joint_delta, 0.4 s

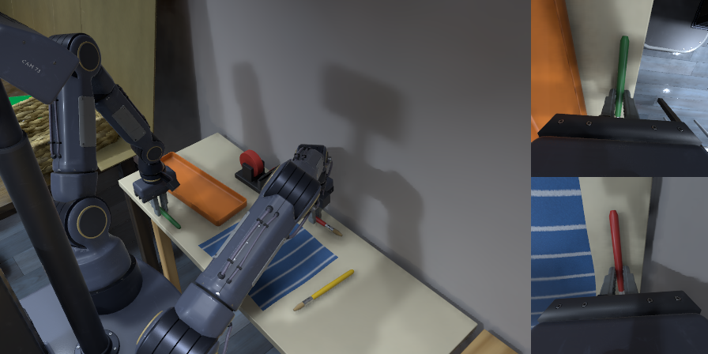R joints -19 73 8 55 -34 58 -56, 619 33 14, 12 1 -99, 99 9 12, 13. L joints 16 23 -14 129 -34 23 -85, 310 338 12, 0 0 -100, -100 -4 0, 13. Torso joints 453. Base. Camera -105 -652 1011, 48 59 -65, 77 -64 -2

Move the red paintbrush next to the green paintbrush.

R479413504594512514535498 L469416534503530598502497
